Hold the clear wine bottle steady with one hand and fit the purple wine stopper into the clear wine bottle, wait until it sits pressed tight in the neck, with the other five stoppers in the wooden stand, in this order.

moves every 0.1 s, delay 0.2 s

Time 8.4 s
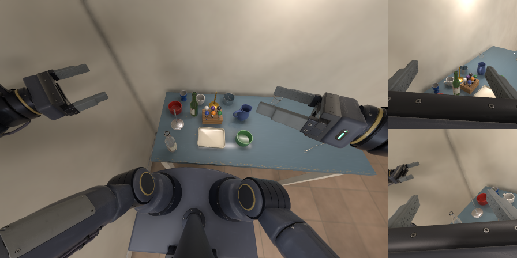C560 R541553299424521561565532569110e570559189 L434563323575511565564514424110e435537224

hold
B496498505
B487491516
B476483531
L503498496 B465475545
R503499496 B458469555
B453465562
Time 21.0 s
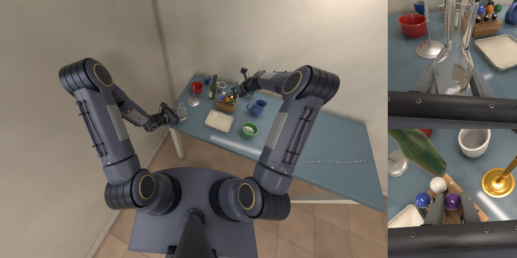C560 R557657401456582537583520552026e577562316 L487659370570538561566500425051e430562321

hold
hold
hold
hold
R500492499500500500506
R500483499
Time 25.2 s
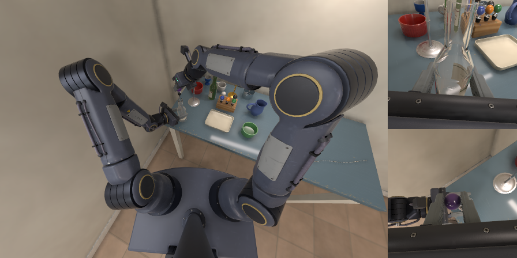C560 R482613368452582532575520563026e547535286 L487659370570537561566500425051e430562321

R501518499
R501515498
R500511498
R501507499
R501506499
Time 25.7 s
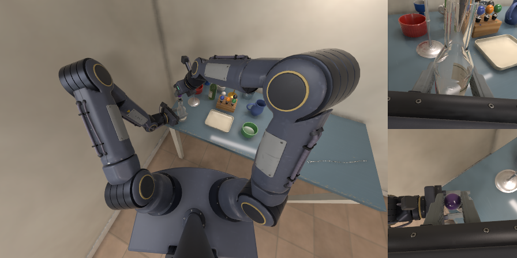C560 R482623368452582532575520563026e546537290 L487659370570537561566500425051e430562321

R501505499
R501505499
R501505499
hold
hold
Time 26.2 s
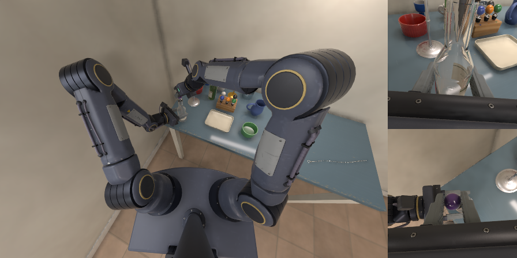C560 R482624368451581532575520563026e546537291 L486659370570538561566500425051e430562321

R501501499
R501497499
hold
R500496499 L500500499
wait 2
R501497499500500500523 L500500499500500500531
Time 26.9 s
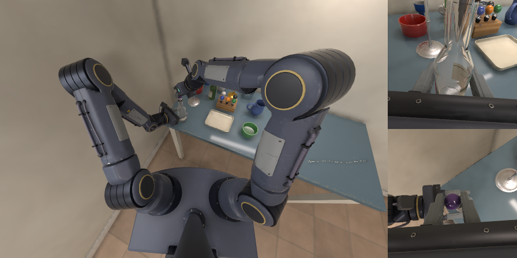C560 R482624368452582531575520563026e545537290 L487659370570537561566500425051e430562321

hold
hold
hold
L501500499
hold
hold
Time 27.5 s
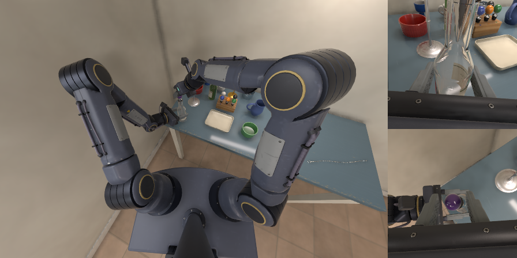C560 R482623368452582532575520563049e545537290 L486659370570537561566500425071e430562321

hold
R501499499500500500504 L500498498
R504494497 L495494494
R508488494500500500509 L489489489
R512482491 L484484485
R514480489501500500510 L481480482
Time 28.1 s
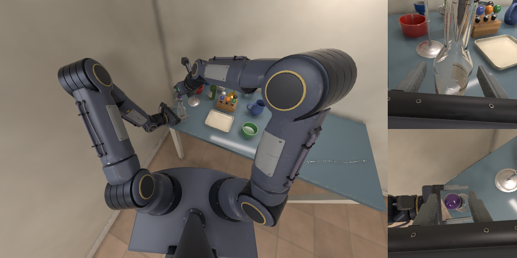C560 R483622367452582531575520563049e547536288 L485658368570537561566500425082e428559318

R519478487 L477475479
R522477485 L476471478
R523479484 L477470479
R523481484 L479471480
R520484485 L482474483
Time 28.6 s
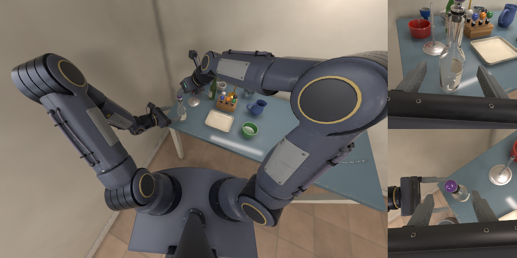C560 R493611361452582532575519563060e556532277 L473645358570537561566500425082e422547301

R517487487 L484478485
R516489489 L486480488
R513490491 L490485490
R508494495 L495491494
hold
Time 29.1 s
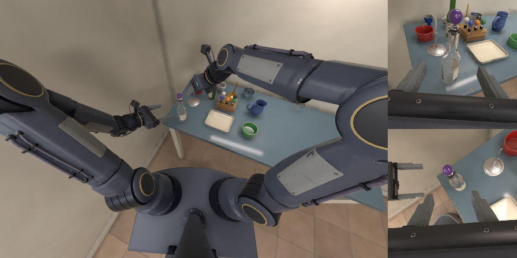C560 R502604355452582532575519563060e564530269 L464633351570537561566500425082e421538283

hold
hold
hold
hold
hold
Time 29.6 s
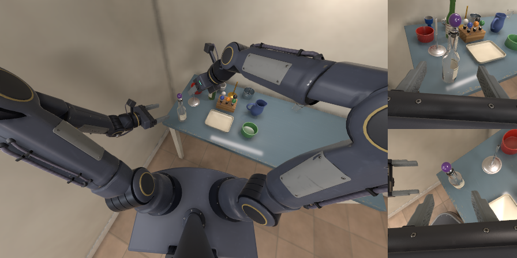C560 R504603354452582532575519563060e565530269 L463632350570537561566500425082e421538282

hold
hold
hold
hold
hold
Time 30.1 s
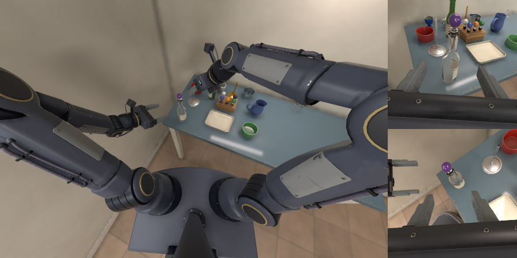C560 R504603354452582532575519563060e565530269 L463632350570537561566500425082e421538282

hold
hold
hold
hold
hold
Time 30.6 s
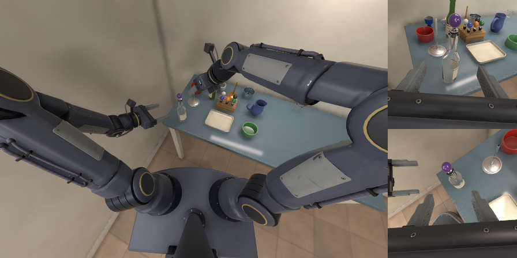C560 R503603354452582532575519563060e565530269 L463632350570537561566500425082e421538282

hold
hold
hold
hold
hold
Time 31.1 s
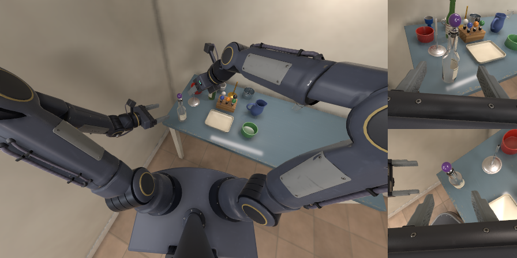C560 R503603354452582532575519563060e565530269 L463632350570537561566500425082e421538282

done
